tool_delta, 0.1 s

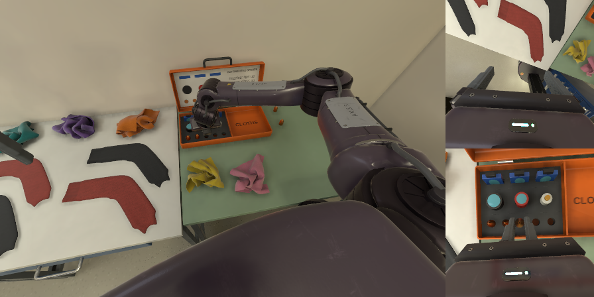R -76 563 509, -11 87 49, 98 0 22, 19. L -414 263 140, 1 100 0, 89 0 45, 110. Base. Head -26 54. Camera 639, 0 81 58, 100 0 0

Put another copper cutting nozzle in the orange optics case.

R493501512500500500497 L499501499 B500500500
